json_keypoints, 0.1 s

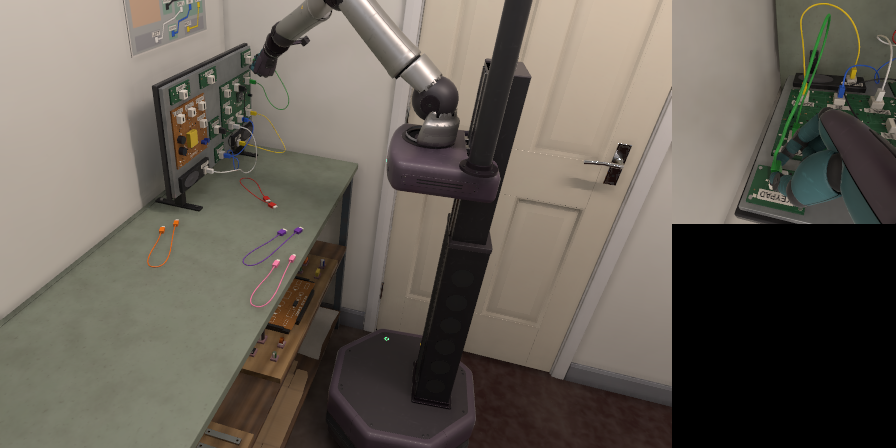R 663 -431 1206, 71 -70 -9, -3 9 -100, 1, tips 14 35 124, 16 58 125, 7 45 62, -10 43 56, -22 42 51. Base. Camera 120 1258 1667, 11 -84 -53, -98 -17 7
{"arm": {"points": [578.1, -347.3, 1216.1, 663.7, -432.1, 1216.2, 663.1, -430.1, 1195.1], "thumb": [14.1, 35.4, 124.2], "index": [15.8, 58.1, 125.4], "middle": [6.9, 45.1, 62.4], "ring": [-9.7, 43.0, 55.9], "little": [-21.6, 41.6, 51.2]}, "base": [0.0, 0.0, 0.000]}

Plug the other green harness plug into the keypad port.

{"arm": {"points": [583.5, -347.0, 1216.9, 669.1, -431.7, 1215.7, 668.2, -430.0, 1195.7], "thumb": [17.1, 48.4, 120.2], "index": [17.9, 45.5, 120.8], "middle": [6.9, 45.1, 62.3], "ring": [-9.9, 42.4, 56.3], "little": [-21.1, 41.7, 52.0]}}
